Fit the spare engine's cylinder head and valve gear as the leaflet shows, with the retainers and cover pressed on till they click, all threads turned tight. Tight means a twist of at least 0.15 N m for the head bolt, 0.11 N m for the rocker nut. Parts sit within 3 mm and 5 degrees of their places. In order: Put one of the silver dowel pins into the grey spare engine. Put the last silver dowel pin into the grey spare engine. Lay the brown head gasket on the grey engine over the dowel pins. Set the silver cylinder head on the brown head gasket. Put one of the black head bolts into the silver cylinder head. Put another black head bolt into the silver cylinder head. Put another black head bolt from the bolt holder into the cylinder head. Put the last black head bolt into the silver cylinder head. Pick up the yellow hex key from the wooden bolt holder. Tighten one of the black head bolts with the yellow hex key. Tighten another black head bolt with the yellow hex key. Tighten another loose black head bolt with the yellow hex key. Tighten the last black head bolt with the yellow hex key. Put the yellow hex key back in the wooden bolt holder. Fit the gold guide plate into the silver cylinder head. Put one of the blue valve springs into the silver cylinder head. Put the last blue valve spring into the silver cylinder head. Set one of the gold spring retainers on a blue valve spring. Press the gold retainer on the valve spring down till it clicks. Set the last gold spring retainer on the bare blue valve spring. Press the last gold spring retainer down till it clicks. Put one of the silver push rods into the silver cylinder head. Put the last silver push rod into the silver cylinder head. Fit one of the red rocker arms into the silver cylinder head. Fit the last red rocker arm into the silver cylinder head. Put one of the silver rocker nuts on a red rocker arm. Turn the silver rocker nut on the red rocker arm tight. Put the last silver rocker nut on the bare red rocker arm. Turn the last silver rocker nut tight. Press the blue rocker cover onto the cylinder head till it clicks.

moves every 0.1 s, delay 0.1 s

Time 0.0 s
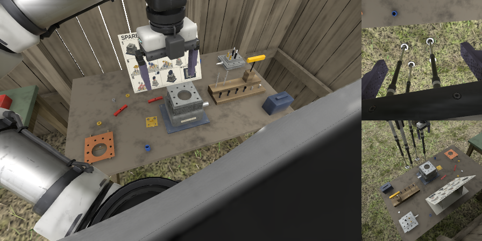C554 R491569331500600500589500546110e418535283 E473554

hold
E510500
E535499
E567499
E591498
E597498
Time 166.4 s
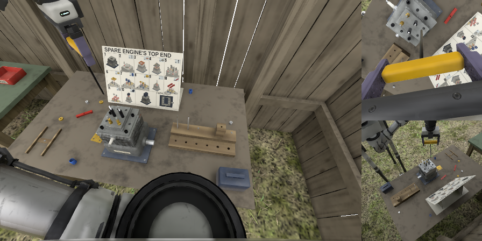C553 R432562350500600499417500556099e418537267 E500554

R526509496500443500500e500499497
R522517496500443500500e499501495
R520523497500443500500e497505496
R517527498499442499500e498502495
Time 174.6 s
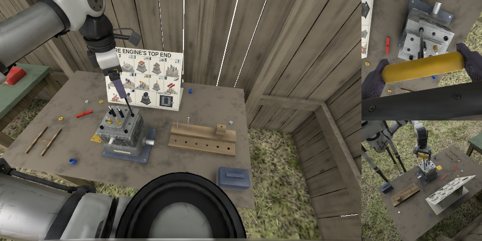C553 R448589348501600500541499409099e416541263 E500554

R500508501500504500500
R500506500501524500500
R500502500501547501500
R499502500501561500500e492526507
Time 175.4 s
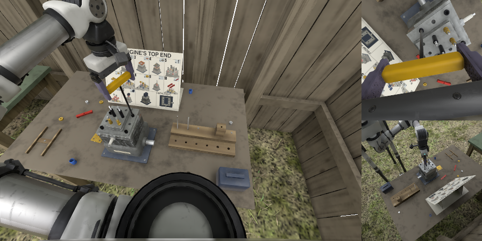C553 R448591348501600500439501421099e413550266 E500554

R500502500500565500500e500500500
R499502500500565500500e500499499
R499502500500564500500e500501500
R499502500500564500500e499504501
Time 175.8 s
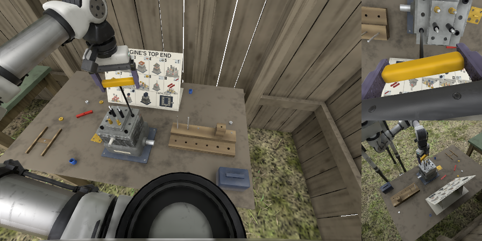C553 R448591348501600500400501508099e413550266 E500554

R499502499500565500500e500499499
R500502499500565500500
R499502499500565501500e501497499
R499502500500565501500e500500501
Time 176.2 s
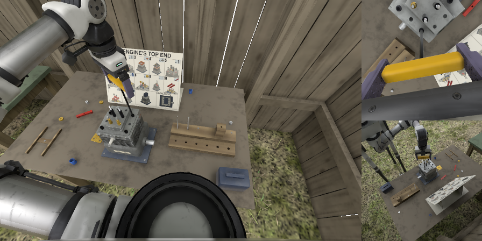C553 R448591348501600501443500582099e412551266 E500554

R499502500500565500500e501496499
R499502500500564501500e500500501
R499502500500564501500e501497499
R499502500500565501500e500499500
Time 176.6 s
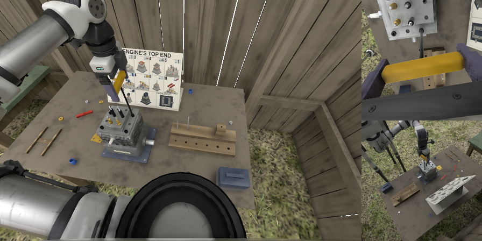C553 R448591348501600500527499596099e413550266 E500554

R499502500500565501500e500501501
R499502500501565501500e500499500
R499502500501565501500
R499502500501565501500e498512505
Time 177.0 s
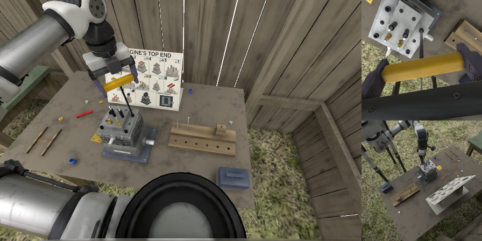C553 R448591348501600500592499540099e412551266 E500554

R499502500500560501500
R498502500500540501500
hold
hold
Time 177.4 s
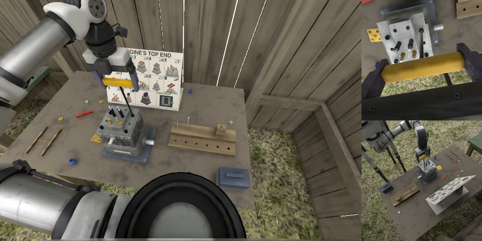C553 R448591348501600500599499484099e412556268 E500554

R499502500500500501500
hold
R499498500
R499491500
R499488500500487501500
R499491500500464501500
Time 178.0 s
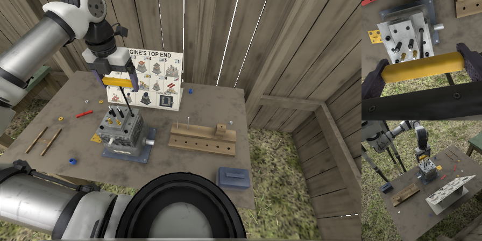C553 R448589348501600500599499484099e412554268 E500554

R500497500499444500500e504479493
R500500500499437500500
R500500500499436500500
R501500500500436500500
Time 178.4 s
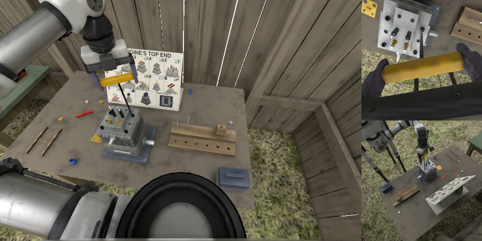C553 R448588348500600500583500555099e414546265 E500554

R501499500500435500500
R500500500500435500500e504489496
R500500500499436500500e502494498
R500500500499436500500e500501500
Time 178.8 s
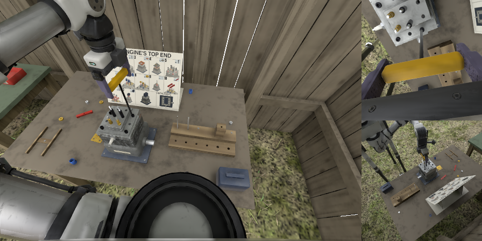C553 R448588348500600500509500600099e416540263 E500554

R500499500499436500500e499501500
R500500500500436500500e499502499
R500500500500436500500e500500499
R500501500500435500500e501498499
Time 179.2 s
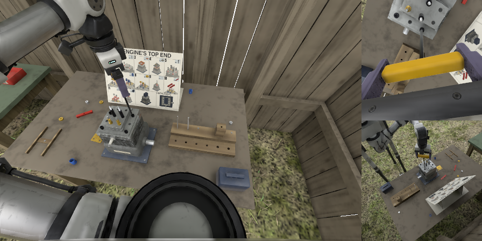C553 R448588348501600500429500571099e416540263 E500554

R500500500499435500500e499502501
R500500500499436500500e500500500
R500500500499436500500e499504501
R500500500499436500500e501497499
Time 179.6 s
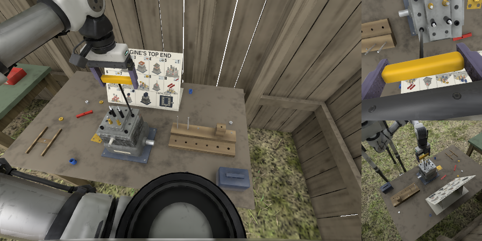C553 R448588348501600500401501490099e416540263 E500554

R500499500499435500500e499501500
R500500500499435501500e500500500
R500500500500435501500e499502500
R500500500499436500500e501498499
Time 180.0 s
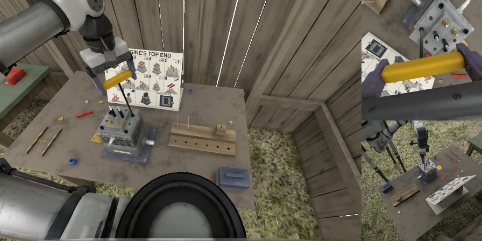C553 R448588348501600500445500416099e416540263 E500554

R500499500499436500500e500498499
R500500500499436500500e501498500
R500500500500449500500e498505501
R500500500500472500500
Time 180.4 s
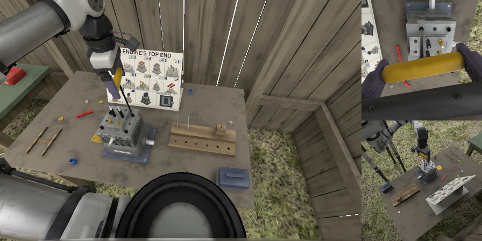C553 R448588348501600500529500404099e416541263 E500554

R500500500
hold
R500500500500500500500
R500500500
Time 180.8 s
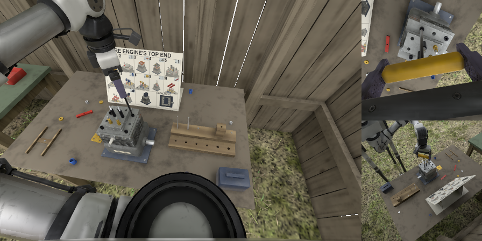C553 R448588348501600500543500410099e415541263 E500554

R500502499
R501505499
R501508499
R501509500500504500500
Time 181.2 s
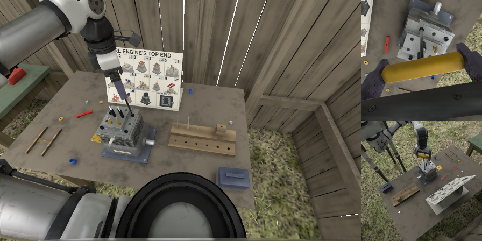C553 R448590347501600500543500410099e415542263 E500554

R500506500500524500500
R500502500500547500500
R499502500500562500500
R499502500500565500500
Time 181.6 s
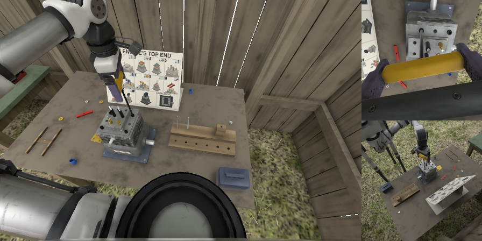C553 R448591348500600500492500400099e413547265 E500554

R499502499500565499500e497511502
R500502499500565500500
R500502499500565500500e500499499
R500502500500565500500e500501501
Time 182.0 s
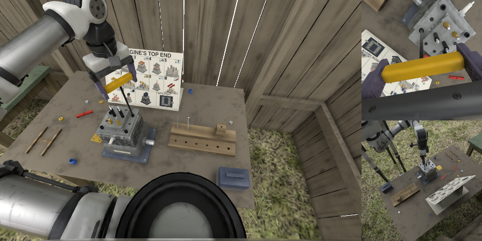C553 R448591348500600501417500444099e413551266 E500554

R499502500500565499500e501496499
R500502500500566500500e500501501
R500502499500565500500e500501501
R500502499500565500500e500502501
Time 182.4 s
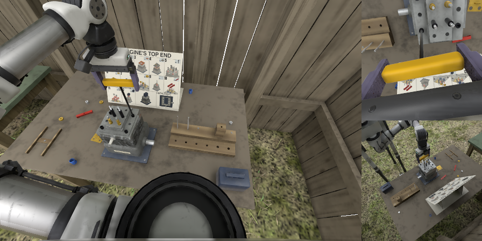C553 R448591348500600501404500529099e413550266 E500554

R499502499499565500500e499504502
R500502499499566500500e500500501
R500502499499565500500e499504502
R500502499500565500500e501497500
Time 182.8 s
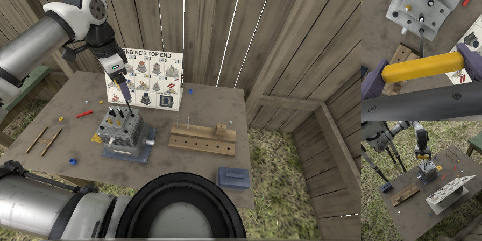C553 R448591348500600501462499592099e412551266 E500554

R499502499499565500500e500501501
R499502500499565500500e501495499
R499502500499565500500e500501502
R500502499500565501500e501497500
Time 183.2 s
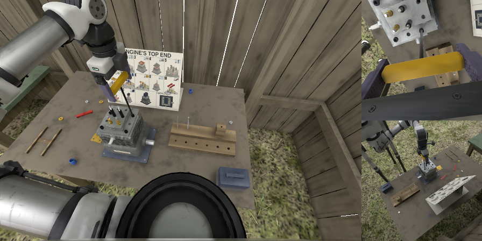C553 R448591348501600501547499588099e413550265 E500554

R500502499500565501500e500501501
R499502499500565500500
R499502500500566500500e499504502
R499502500500561500500e500500501
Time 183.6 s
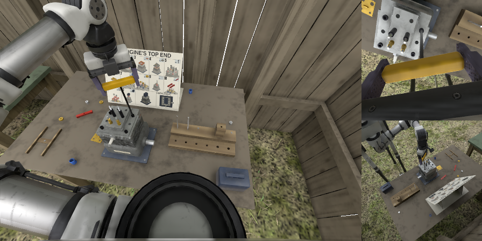C553 R448591348501600501598499518099e412552266 E500554

R500502500500540501500
R500502500500517501500
hold
hold
